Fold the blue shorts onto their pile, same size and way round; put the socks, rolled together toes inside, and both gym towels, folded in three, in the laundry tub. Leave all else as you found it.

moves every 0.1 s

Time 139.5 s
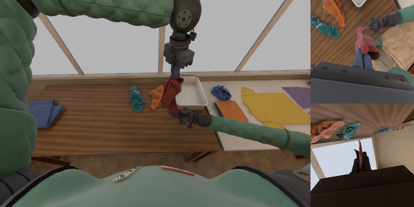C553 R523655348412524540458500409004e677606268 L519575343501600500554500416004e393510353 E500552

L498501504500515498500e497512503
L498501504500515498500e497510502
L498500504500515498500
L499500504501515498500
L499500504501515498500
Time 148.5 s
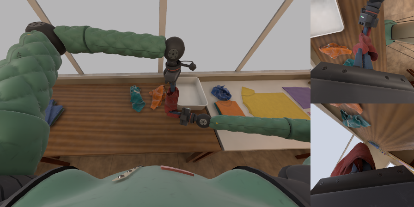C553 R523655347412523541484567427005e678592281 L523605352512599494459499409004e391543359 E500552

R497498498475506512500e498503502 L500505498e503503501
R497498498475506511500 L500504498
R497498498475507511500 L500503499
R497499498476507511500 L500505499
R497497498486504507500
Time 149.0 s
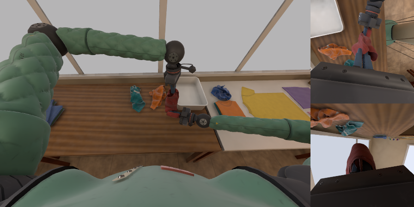C553 R523655347412524541464523409005e679593279 L524608352512599494459499409004e392544359 E500552

hold
R497498498499500500500
hold
hold
hold
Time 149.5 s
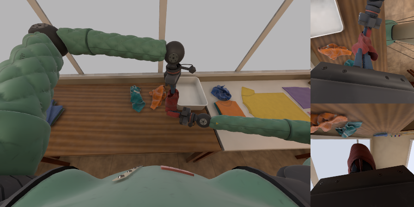C553 R523655347412524540463518409005e679594279 L524608352512599494459500409004e392544359 E500552

hold
hold
hold
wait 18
R496498498489503505500e498502504 L499501498
R496498498478506510500 L500504498
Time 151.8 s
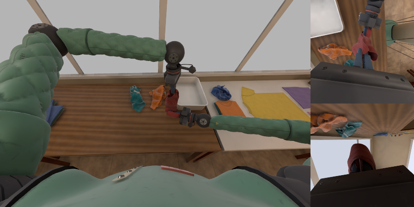C553 R523655347412524540461512408005e679594279 L524608352512599494459500409004e392544359 E500552

R496498498474507512500e498511495 L500505499500501499500
R497497498474507512500e498519486 L500505499
R497497498474507512500e497524482 L500505499
R496497498475507512500e496525482 L500504498
R497498498475507512500e495519487 L500504498
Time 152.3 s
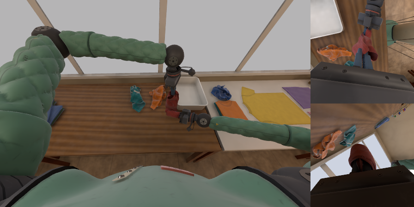C553 R523655347411524540454460421005e678602271 L525612352513599494459500409004e392546359 E500552

R497498498474508511500 L500505499500500499500
R497498499473508511500e498506501 L500505499
R496497499474507512500 L500505499
R495497498474507512500 L500505499
R497498498474507512500 L500505499
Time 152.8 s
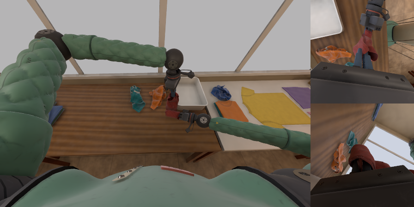C553 R523655347411524540459420456005e678604269 L525616352514599494459500409004e392549359 E500552

R498497499474507512500 L500504499
R498499498474507512500 L500505498500500499500
R498498499474507512500 L500505499
R498498499474507512500 L499505499
R498498499474507512500 L500505499
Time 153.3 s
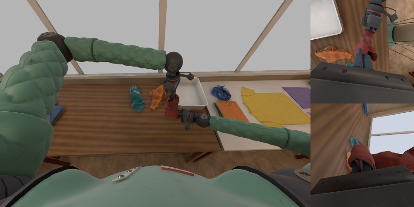C553 R523655347411524540476403505005e678605269 L526619352515599494459500409004e392551360 E500552

R499499499474507512500 L500504499
R499499499474507512500 L500504499
R499499499475507512500 L500504499500500499500
R499499499474507512500 L500505498
R499499499474507512500 L500505499
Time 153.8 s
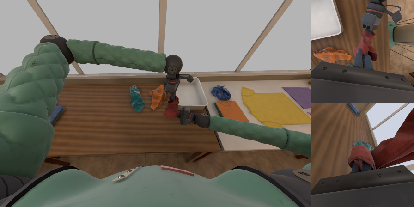C553 R523655347411524540500414551005e677605268 L526622352515599494459500409004e393554360 E500552

R499498499474507512500 L500505499
R499499499475507511500 L500505499
R499499499484504507500 L500502499499501499500
hold
L498499499500500500500
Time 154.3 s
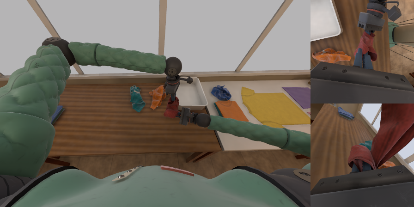C553 R523655347411524540517437576005e678605269 L527624352516598492459500409004e393556360 E500552

R499499498500500500500
L499498498
hold
hold
hold
R500499499 L499498499
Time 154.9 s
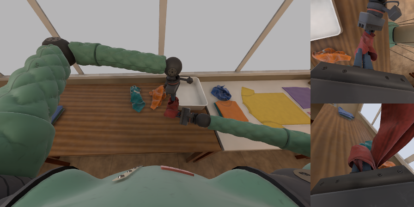C553 R523655347411524539517437576005e678605268 L527624352516599493459500409004e393556360 E500552

hold
hold
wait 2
R499499499490503504500 L498502497503500498500
R499499499481505509500 L497505495506499497500
R499499499477506511500 L497507494507498496500
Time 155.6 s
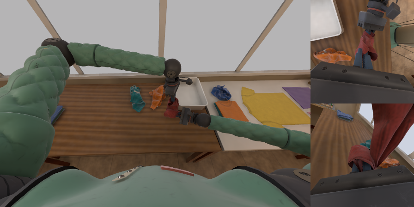C553 R523655347411524539523449583005e678605268 L526626351518598497460504409004e392556359 E500552

R499499499478506511500 L497506494507498496500
R499499498477507510500 L497506494507499496500
R499499498477506510500 L497506494507499496500
R498499498477506511500 L497506494507498495500
R498499499477506511500 L496507494507498495500
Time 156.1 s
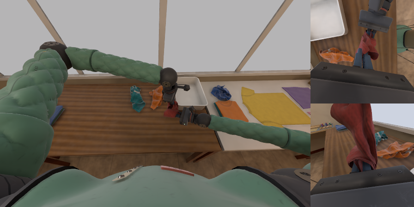C553 R523655348411523540539492592005e678604269 L525630349525596510464519409004e388560358 E500552

R497499498477506510500 L496507494506499496500
R498498498478506510500 L497505495507499496500
R497498498479506510500 L497505494507498496500
R497498498480506509500e500484521 L497505494506498496500e496508498
R497498498486504506500 L497503496504499498500
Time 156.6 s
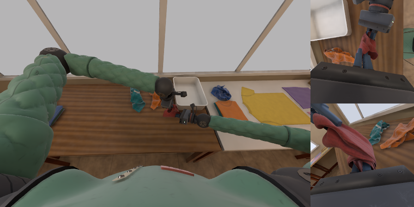C553 R523655347411523540546535582005e678600273 L524634347531593522468532411004e385564356 E500552

R498498499493502503500 L498500498
R496498498
hold
hold
hold
hold
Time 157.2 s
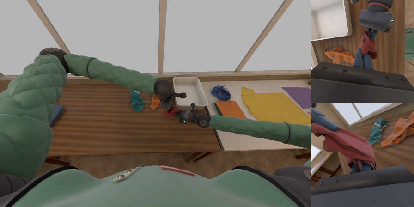C553 R524655348411523540546541579005e679598275 L524634346531592523468533411004e385564356 E500552

hold
hold
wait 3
L498500497503499498500
L497502495506499497500
R497498498 L495503493508498495500
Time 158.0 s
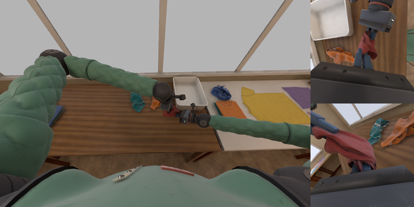C553 R523655347411523540546541579005e679598275 L524635345533590528470538413004e384566355 E500552

L495504492510498494500
L495505491511497494500
L496505492511497494500
L496506492511497494500
L496506492511498495500
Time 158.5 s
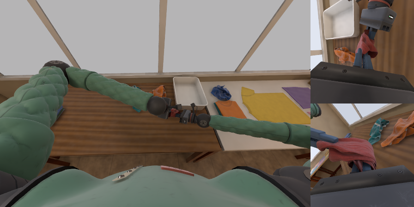C553 R524655348411523540546541579005e679598275 L522638342541579546480557420004e381577352 E500552

L496507491511498495500
L497508491511497495500e500522494
L497508492510497495500
L497509492511497495500
L498510493511497495500
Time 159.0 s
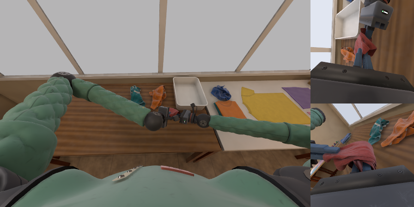C553 R524655348411523540546541579005e679598276 L521644338544565562489573432004e380590348 E500552

L499509494511497495500
L499510495510497495500
L500510496509498496500
L501508497508498497500
L501505498506498497500
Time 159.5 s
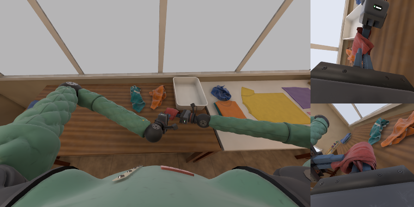C553 R524656348411523540546541579005e679598276 L521649337545550574497583445004e382603344 E500552

hold
hold
hold
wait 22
L499500499500500500510e501496503
L499501499500500500513
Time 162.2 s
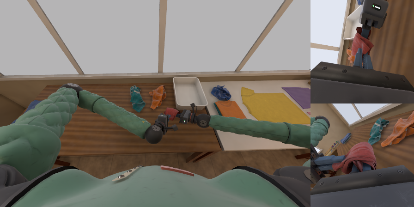C553 R524655348411523540546541579005e679598276 L522649337545549575499584446007e383604344 E500552

L499502498
L499502497500500500510
R497498498 L499501495
L498501493500501500503
L495501487499501501500
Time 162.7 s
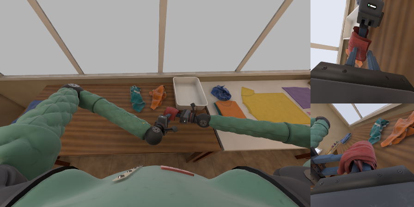C553 R524655348411523540546541579005e679598276 L521651335546549574498584446030e383605343 E500552

L493500482499500501505
L491500479498500501500e497503497
L490500481497501501508e494498498
L489497489493502503500e491487502
L490493496489503505508e489476506
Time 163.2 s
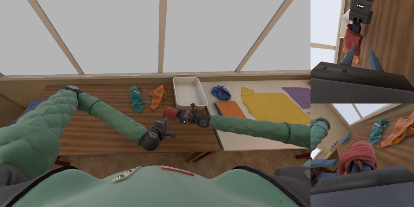C553 R524655348411523540546541579005e679598276 L517651327545555570495580441043e381606342 E500552

L492487501487503506500
L493483502487503506507
L494482503487504506500
L494482504487504506510
L496486505487503506500
